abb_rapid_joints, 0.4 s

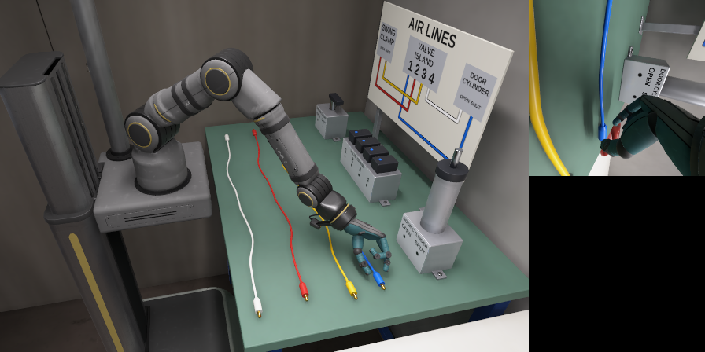R joints 34 46 0 100 24 -28 -80, 507 -370 26, -1 -79 -62, 100 -1 0, 17, tips 12 18 104, 13 59 105, 5 37 62. Torso joints 575. Base. Camera 154 -848 655, 17 80 -58, 98 -21 0
MoveAbsJ [33.8,46.3,0.0,100.1,24.1,-28.3,-80.0], vmax, fine, tool0;
g_MoveTo 17.1;
Set_thumb [12.5,18.4,104.2];
Set_index [12.5,59.5,105.0];
Set_middle [5.4,36.7,62.3];
Set_torso [575.1];
Set_base [0.0,0.0,0.0];

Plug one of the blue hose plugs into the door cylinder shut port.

MoveAbsJ [34.8,48.4,0.2,98.4,22.5,-28.5,-79.1], vmax, fine, tool0;
g_MoveTo 17.2;
Set_thumb [12.0,18.8,104.4];
Set_index [12.4,59.7,105.0];
Set_middle [5.3,36.7,62.8];
Set_base [0.1,0.0,0.0];
